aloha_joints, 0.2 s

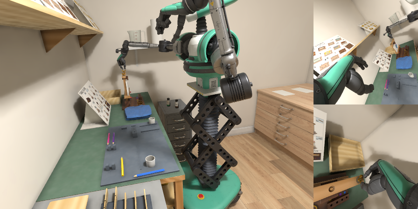R joints 96 76 -85 63 63 -75 32, 484 -671 1086, -19 -5 -98, 69 -72 -9, 6, tips 15 32 124, 15 61 125, 6 44 75, -10 40 66, -21 39 60. L joints 29 58 41 121 117 -98 -8, 301 303 1325, 30 -40 -87, -51 71 -50, 57, tips 15 -11 124, 23 -83 126, 6 -82 126, -10 -40 66, -21 -39 59. Torso joints 321. Base. Camera 488 1039 1315, -16 -93 -34, -98 19 -8
[0.514, 1.008, 0.715, 2.106, 2.039, -1.719, -0.135, 0.59, 0.015, -0.011, 0.124, 0.023, -0.083, 0.126, 0.006, -0.082, 0.126, -0.010, -0.040, 0.066, -0.021, -0.039, 0.059, 1.678, 1.323, -1.490, 1.107, 1.092, -1.313, 0.553, 0.06, 0.015, 0.032, 0.124, 0.015, 0.061, 0.125, 0.006, 0.044, 0.075, -0.010, 0.040, 0.066, -0.021, 0.039, 0.060, 0.321, 0.000, 0.000, 0.000]

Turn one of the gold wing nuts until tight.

[0.516, 1.011, 0.715, 2.106, 2.042, -1.718, -0.133, 0.59, 0.015, -0.011, 0.124, 0.023, -0.083, 0.126, 0.006, -0.082, 0.126, -0.010, -0.040, 0.066, -0.021, -0.040, 0.059, 1.655, 1.408, -1.487, 1.254, 1.102, -1.179, 0.100, 0.05, 0.015, 0.032, 0.124, 0.015, 0.062, 0.126, 0.006, 0.044, 0.075, -0.010, 0.040, 0.066, -0.022, 0.040, 0.060, 0.321, 0.000, 0.000, 0.000]
